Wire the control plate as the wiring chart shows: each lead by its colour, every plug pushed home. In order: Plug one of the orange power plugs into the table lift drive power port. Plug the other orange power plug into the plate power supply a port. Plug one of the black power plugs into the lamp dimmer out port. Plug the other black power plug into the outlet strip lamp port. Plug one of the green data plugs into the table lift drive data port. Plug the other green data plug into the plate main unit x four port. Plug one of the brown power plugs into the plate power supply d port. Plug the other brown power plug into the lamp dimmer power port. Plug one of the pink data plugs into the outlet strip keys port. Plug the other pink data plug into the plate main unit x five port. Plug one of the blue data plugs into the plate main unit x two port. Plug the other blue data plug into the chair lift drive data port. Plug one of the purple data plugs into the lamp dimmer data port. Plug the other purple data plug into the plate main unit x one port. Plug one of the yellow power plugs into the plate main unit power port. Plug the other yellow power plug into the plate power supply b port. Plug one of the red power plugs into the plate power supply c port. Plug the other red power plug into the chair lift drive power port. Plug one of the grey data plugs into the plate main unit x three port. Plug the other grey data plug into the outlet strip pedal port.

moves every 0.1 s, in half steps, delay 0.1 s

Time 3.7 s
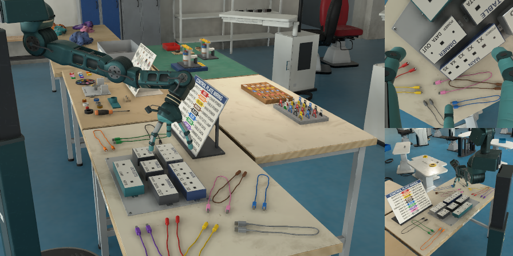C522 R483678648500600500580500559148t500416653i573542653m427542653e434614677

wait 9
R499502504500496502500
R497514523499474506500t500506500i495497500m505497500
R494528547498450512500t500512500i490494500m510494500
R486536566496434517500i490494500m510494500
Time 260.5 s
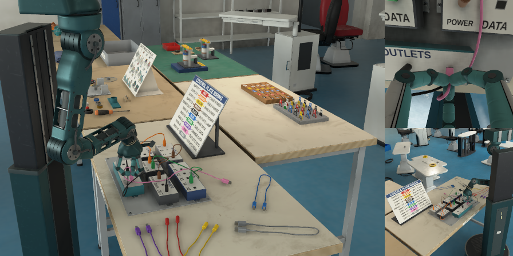C522 R444715651499600500489500401003t500492636i509505636m491505637e403654581

R495526491496500502500
R493528491494500503500
R493532491
hold
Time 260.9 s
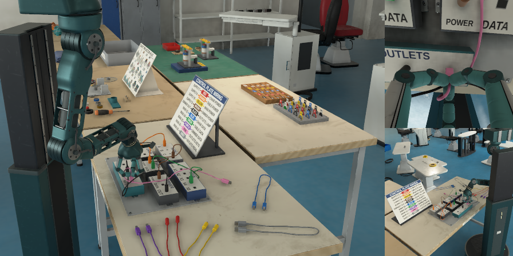C522 R444716651499600500489500401003t500492636i509505636m491505637e403654581

hold
R495518495498500502500
R499508496500500500500t500509492i487492488m515491487
R500506498t500497498i499500497m502499496
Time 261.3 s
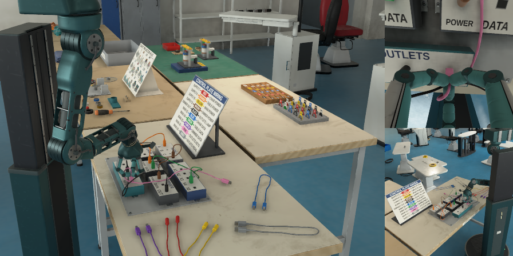C522 R444716651499600500489500401003t500492636i509505636m491505637e404654581

R500504498t500487501i509505500m492505499
R500502498t500485502i511506501m490506500
R500492500t500487502i512507503m488507502
R500470500t500494501i505503502m494503502
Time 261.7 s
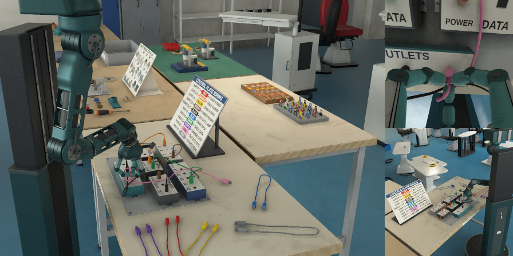C522 R444716651499600500489500401017t500482636i514508635m486508635e403654581

R500444500t500500499m498501501
R502428500t500502500
R508426503500498498500
R542440513497494492500t500501500
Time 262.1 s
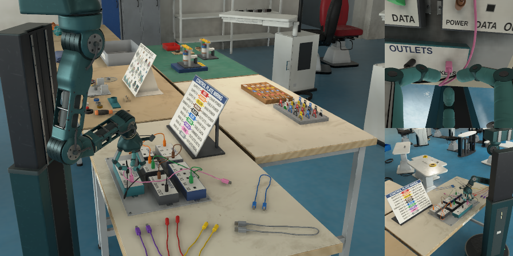C522 R444706651499600500489500401029t500477636i519511637m480511637e403654581

R580456524496490486500
R609468535494486481500
R626476538493486479500
R634484537491484479500m501500500
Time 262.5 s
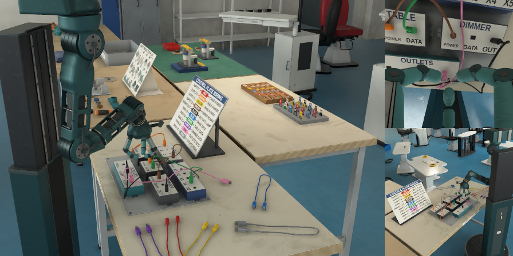C522 R459696655508600498495498400028t500478636i519511637m480511637e410657593

R635492533492484481500
R637502531492484481500
R637512529494484481500
R634526527494484481500
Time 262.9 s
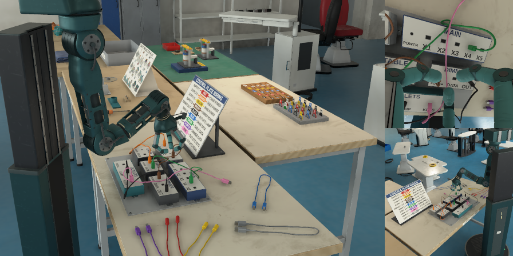C522 R487694663523597494506492400027t500478636i519511637m481511637e427658609

R630542526492482481500
R624560521491482479500
R613574516491480477500
R596588508491480477500
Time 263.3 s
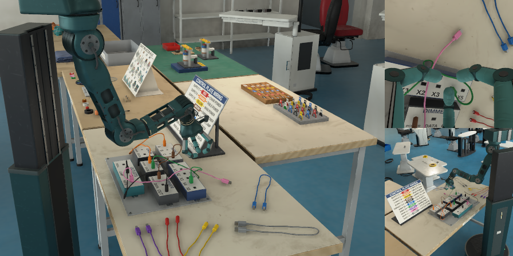C522 R516702668536593492517485403027t500478636i519511637m481511637e443654619

R577594502491480477500
R552588497491484479500
R532574496494488483500
R514544496497492488500
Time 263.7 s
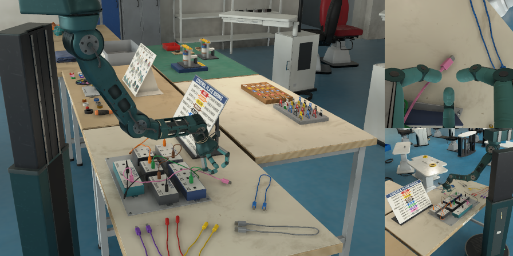C522 R533720669551586491527474407027t500478636i519511637m481511637e454648624

hold
R498502500
hold
hold
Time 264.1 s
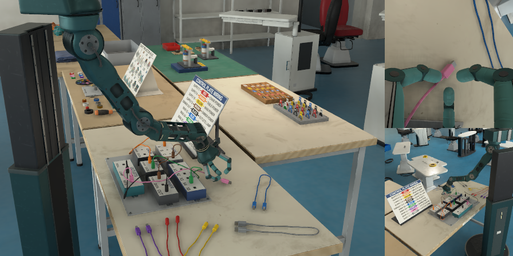C522 R535725669556583491529471409027t500478636i519511637m481511637e456647625

R502514502
R502528502502502502500
R502528502
R500522500500500500500
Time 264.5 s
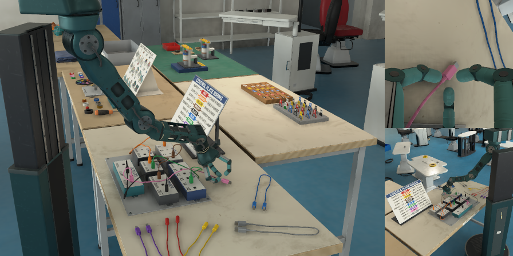C522 R536728669555583492528472408027t500478636i519511637m481511637e458645627

R500518500
R498516500t500502500i497498500m503499500
R500508500t500505500i495497500m504497500
R498508498
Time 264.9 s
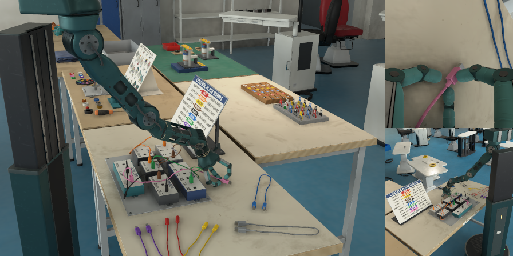C522 R536731669555583492528472408027t500479636i519511637m481511637e462643629

Rt500504500i495497499m504498500
R500508500t500504500i495497499m504498500
Rm504498500
Rt500504500i499500500m504498500
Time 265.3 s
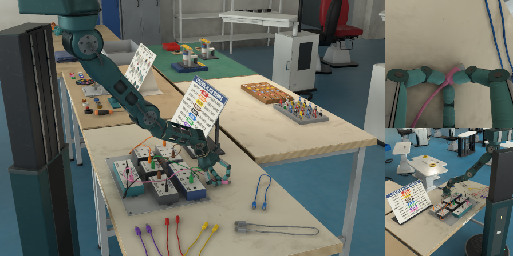C522 R536732669555583492528472408015t500484636i514508636m486508636e462642629

Rt500504500m499500500
Rt500504500
Rt500501499i497499499m502499499
Rt500501498i495497497m505497497
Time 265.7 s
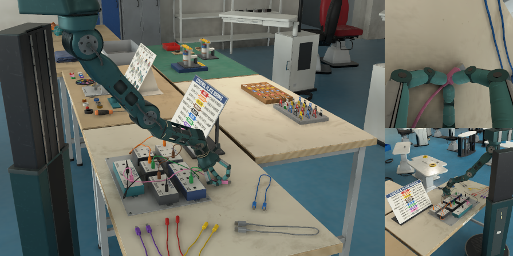C522 R536732669555583492528472408012t500488637i513508636m487508636e462642629

hold
R498508498
R498510500t500501499i498499499m504498498
Ri498499500
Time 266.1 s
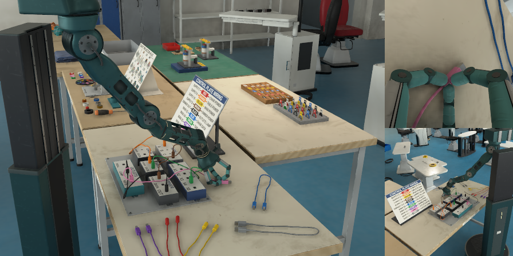C522 R536732669555583492528472408009t500488635i511506634m488507635e462642629

R498512500
R498514500
Ri499499501
hold
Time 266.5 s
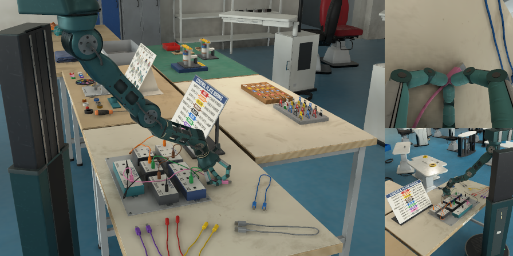C522 R536732669556583491528472408009t500488635i511506634m488507635e463641630

Ri498499500
hold
R498508500
R498498500
R498484500
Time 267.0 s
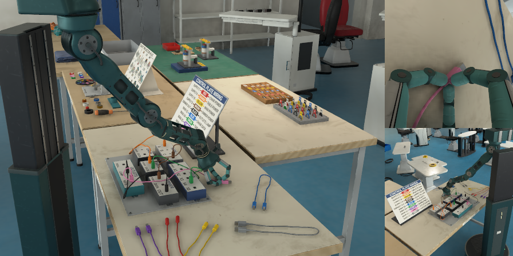C522 R536732669555583491528472408009t500488635i511506634m488507635e463642630

R500470500i498499500
R498460498t500502499i497498499m503498498
R498460496i498499500m502499499
R499474496m502499499
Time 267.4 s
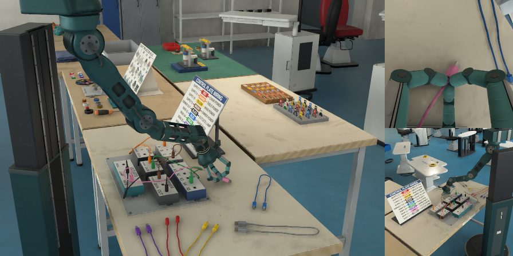C522 R536727669555583492528472408006t500489635i509505634m490506635e458646626

Rm503498499
R502500502
hold
Rt500503500i499500500
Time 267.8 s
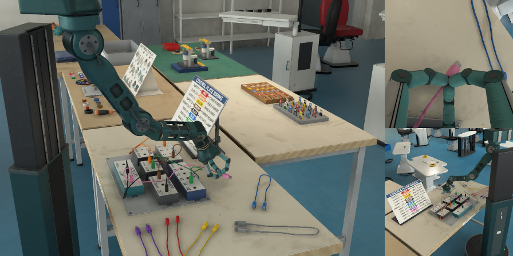C522 R536723669555583492528472408004t500489635i508504634m491505635e456647625

Rt500503499
R495486505500500502500m503498498
R485464512503496506500i499499500m504498498
R472438520503494508500t500503499
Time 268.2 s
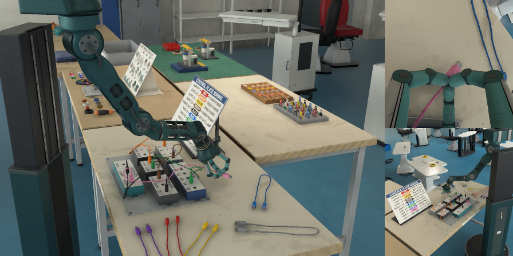C522 R535722669555583492528472408003t500490636i507504634m490506635e456647625

R459418523501494510500t500504498i498499499m505497497
R447402527501492510500t500505497i497498498m506497496
R435392528501492510500t500506496i496498497m507496495
R423390528501492510500i496497497m508495494
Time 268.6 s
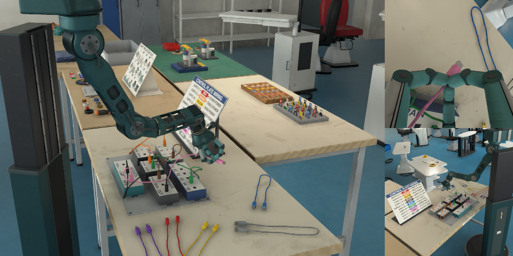C522 R527706674550587496535476409002t500490636i506504634m491505636e450650623

R417392527501492510500t500507495i495497496m509495493
R409400526501490510500t500508495i494496496m510494493
R400408525501490510500
R390420524500488512500
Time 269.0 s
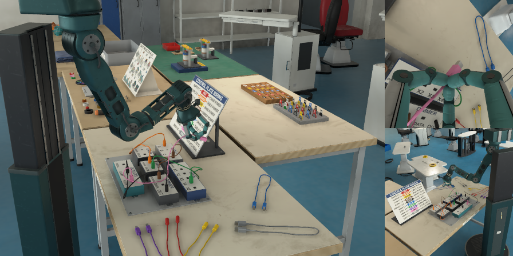C522 R510684680544590500542480412002t500490636i506503633m491505636e444652624

R380436521500488514500m511494492
R372456520500486514500
R365476519500486516500
R363498517498486518500
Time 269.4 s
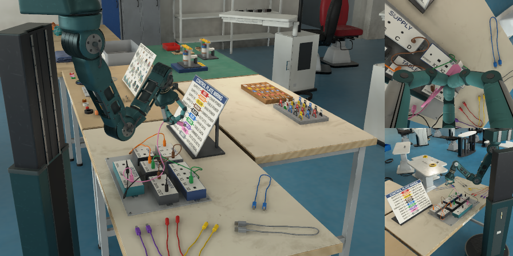C522 R485670684537593505551484416001t500490636i506503634m491505636e439653626

R363518515496484519500
R367536513497484521500
R374554508497484521500
R382570505497486521500
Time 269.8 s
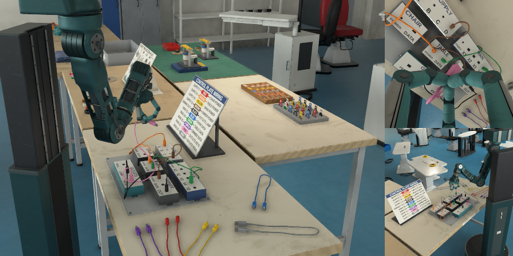C522 R456673687524597506562489422001t500490636i506503634m491505636e430655623

R389582502494486519500
R395592499494488517500
R399598497494488517500
R407598496496490517500
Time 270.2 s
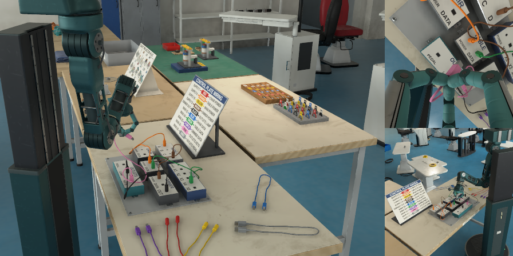C522 R432689687511599503570494429001t500490636i506503634m491505636e423658614

R419592494498490514500
R433580492497492510500
R447566495
R465552496501498504500
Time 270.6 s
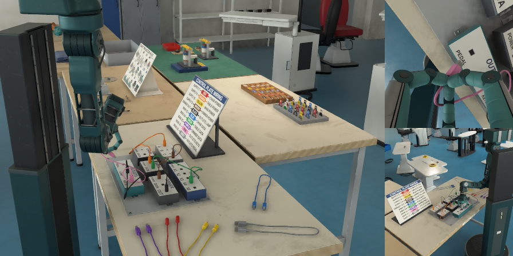C522 R414708686502600500575498434001t500490637i506503634m491505637e420658609

R486542498
R502530502t500508495i495497496m509495493
R511518505500500502500t500506496i496498497m508495494
R515504506
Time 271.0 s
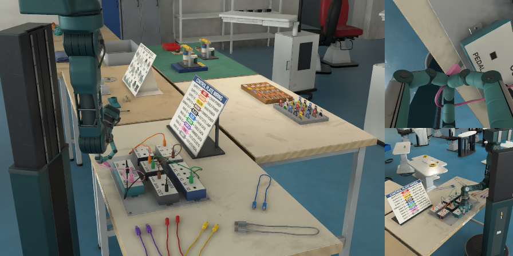C522 R410717685501600500576500435001t500490637i506503634m491505637e420658608

R517490506
R521484507
R523482509
R525486509
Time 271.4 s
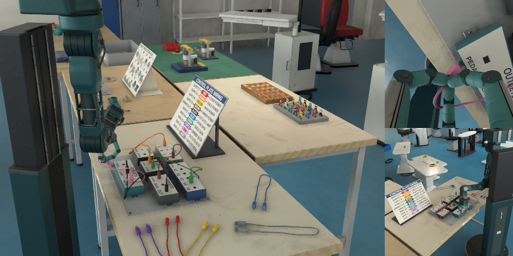C522 R414716687500600500576500435001t500490637i506503634m491505637e420658609

R528490511t500505497i498499499m506496496
R527494509i499499499m505497496
R523496507
R515496504
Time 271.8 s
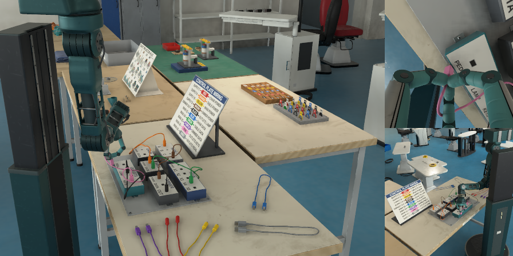C522 R419714689500600500576500435002t500490637i506503634m491505637e421658612

R506490501
R500482500
R498474500
R498476500
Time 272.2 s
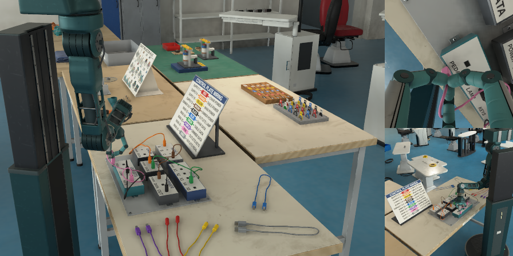C522 R421712689500600500576500435002t500490637i506503634m491505637e422658613

R498488500
Rm505497497
hold
hold
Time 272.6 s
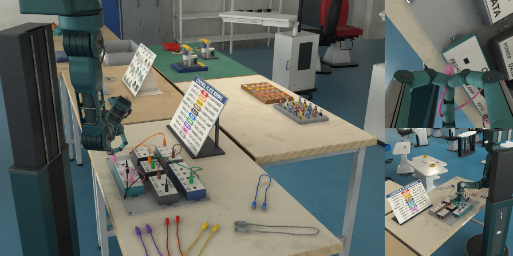C522 R421709689500600500576500435001t500491637i506503634m491505636e422658613

R517478492506482483500
R538454483514462466500
R555438473517450456500
R564434468516446450500
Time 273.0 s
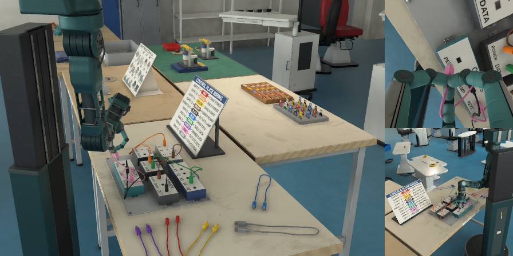C522 R424704688511599506583494445001t500490637i506503634m491505637e421658611

R572430465513444444500
R574428462511444442500
R576430462509444442500
R578434460505446441500
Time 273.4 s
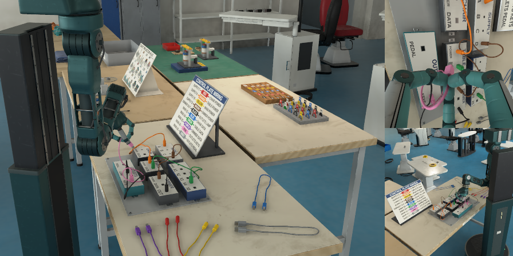C522 R440689681541587527591464479001t500491637i506503634m491505637e420658602

R576440460501448441500
R572448461495450444500
R568460461489452447500
R566470461484454452500
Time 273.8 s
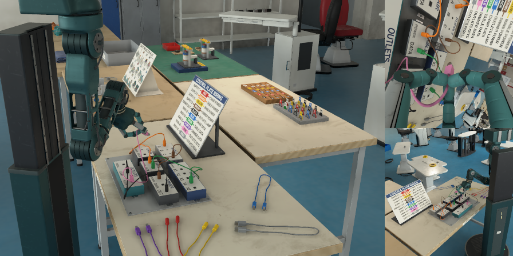C522 R456676674557566548571430510001t500491637i506503634m491505637e416658593

R564480462478456454500
R560488462472458457500
R558496464467458462500
R556500465461458467500
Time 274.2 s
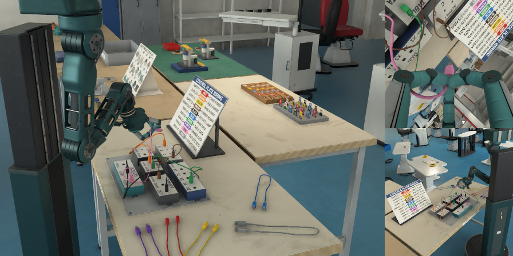C522 R469671666559554560537416540001t500491637i506503634m491505637e411657589

R558506462458458471500
R558514462452458474500
R558522462447456479500
R559532460443454483500
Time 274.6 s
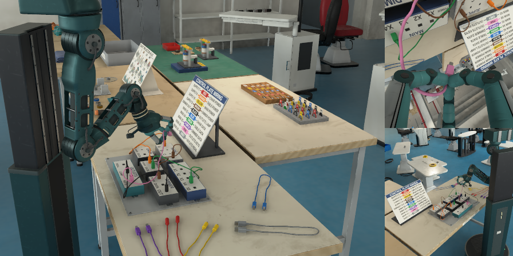C522 R481672658552560560502428570001t500491637i506503634m491505637e411658594

R559546458440452487500
R559556460438452492500
R558564462437450496500
R554572463435450498500
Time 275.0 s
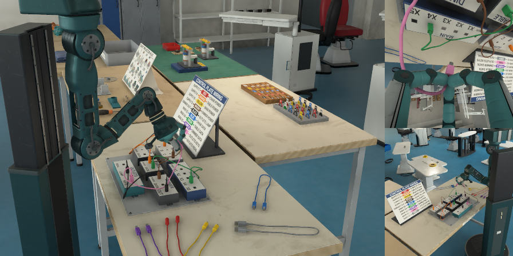C522 R493682649540579547469463588001t500491637i506503634m491505637e417658601

R548580468438448502500
R543582472442450503500
R534574480450456506500
R523562489462464505500
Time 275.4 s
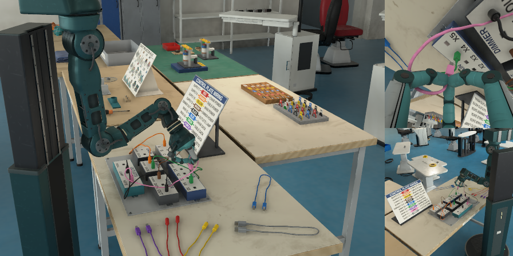C522 R503698641526594521437500578001t500491637i506503634m491505637e424658606

R510544497480478503500
R502530500
R498514500
hold
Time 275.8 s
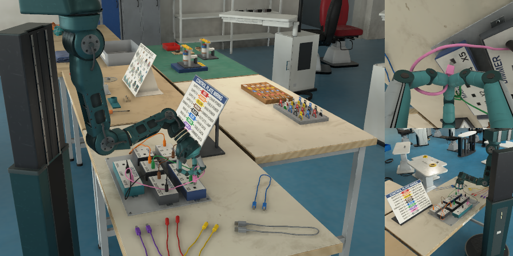C522 R506708639521597508425511565001t500491637i506504634m491505637e427658608

hold
hold
hold
R513476490500484502500
R524452481501466504500
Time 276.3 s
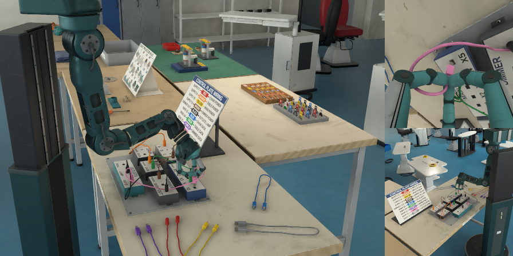C522 R506709639521597508425511565001t500491637i506504634m491505637e427658608

R525446477501450504500
R516458482502438504500
R501492496501430504500
R489524509501428504500
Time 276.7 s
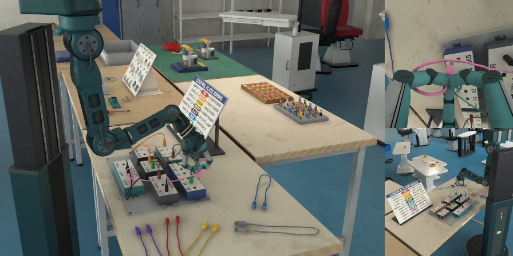C522 R510699636514598515407508537001t500491637i506504634m491505637e427658606

R484542518498440502500
R486542518500458502500
R489536511500478502500
R494526503
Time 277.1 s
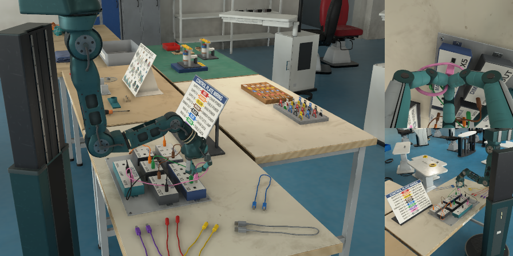C522 R507706639505598519400506495001t500491637i506504634m491505637e425658605

R498514500
hold
hold
hold
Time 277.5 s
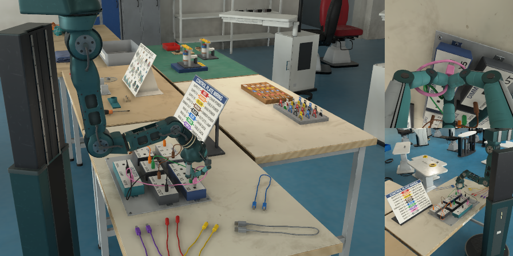C522 R507709639504598519400505492001t500491637i506504634m491505637e425658605

R500504500
R500508498
R500510498
R500508500
R500506500
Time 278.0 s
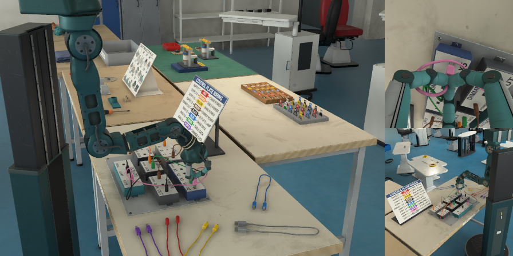C522 R507711639504598519400505492001t500491637i506504634m491505637e425658605

R500506500
R500508500
R500508500498500500500
R498510500488500503500
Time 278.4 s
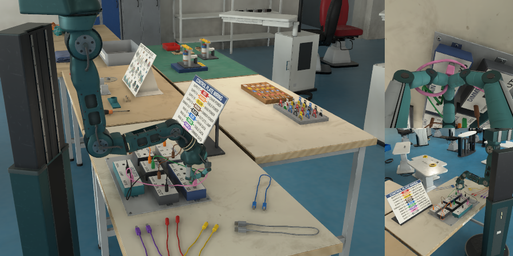C522 R507712639504598519400505492001t500491637i506504634m491505637e425658605

R498512502478500505500t500504498
R501512504474500505500i498499499
R498512502475500507500t500504497m506497496
R498512500483500506500t500505497i497498498
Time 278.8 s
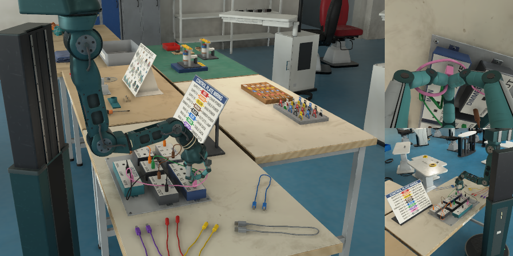C522 R507713639502600507400503492001t500491636i506504634m491505636e428658607

Ri496498498m507496496
Rt500506497i495497497m508495495
hold
Rt500507496i494497496m509495494
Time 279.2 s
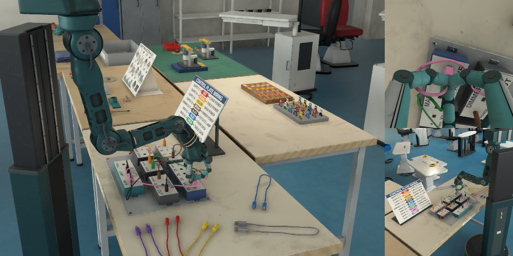C522 R507714639500600500400500492001t500491636i506504634m491505636e430658608

R496514497i494496495m510494493
R493518495499500504500t500508495i493496495
R491522495i492496494m511494492
R491522495497500504500t500509494m512493491
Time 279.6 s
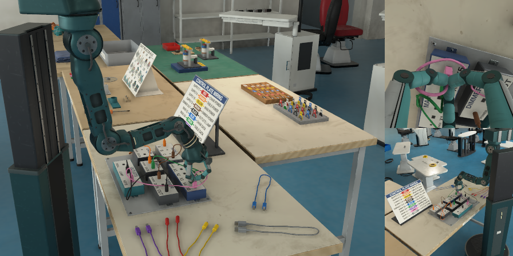C522 R506714639500600500400500492001t500491636i506504634m491505636e430658608

R491524493i491495493
R491526495
Rt500511493i490494492m514492490
R489526495
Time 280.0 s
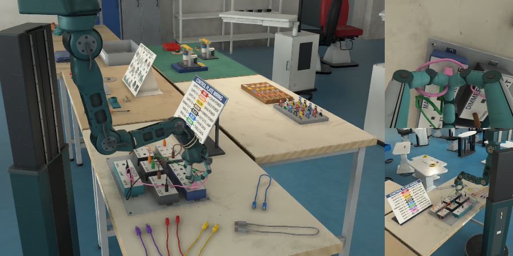C522 R506715639500600499400500492002t500490635i506504634m491505635e431658608

Ri489493491m515491489
hold
R491524495t500512493i488493491
R496512497498500502500t500506496i493496495m510494493
R500502500500500500500t500496499i504502500m499501498
R500500500t500489501i512507503m491505501
R500498500t500487501i514508503m489506501
